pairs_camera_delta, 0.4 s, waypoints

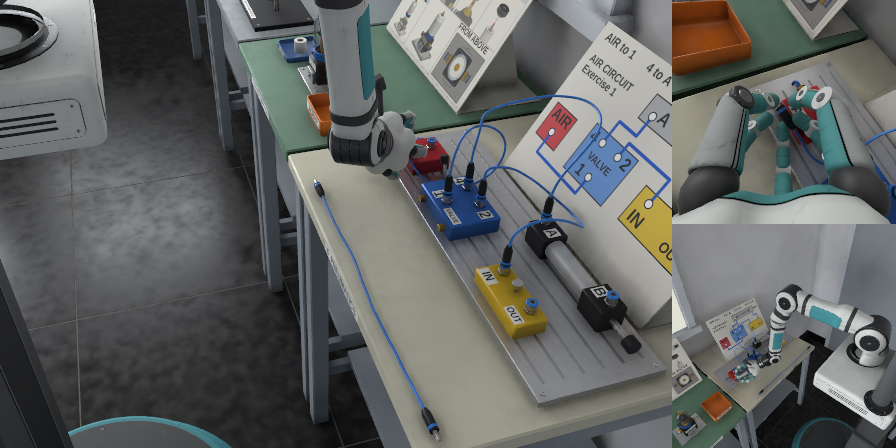R 111 -142 1296, 32 -8 94, 60 79 -13, 25, tips 0 -23 146, 21 -7 146, 12 15 144, -13 16 144, -21 -7 146. Base. Camera 771, 0 -77 -64

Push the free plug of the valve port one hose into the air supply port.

position x=+3 y=+2 z=+2 rotation rx=+0.0 ry=+0.1 rz=+0.0 grip=+5 thumb thumb_x=+0 thumb_y=+0 thumb_z=+0 index index_x=+0 index_y=+0 index_z=+0 middle middle_x=-2 middle_y=+7 middle_z=+2 ring ring_x=+4 ring_y=+6 ring_z=+1 little little_x=+0 little_y=+0 little_z=+0 | base forward=+0 left=+0 turn_left=+0.0
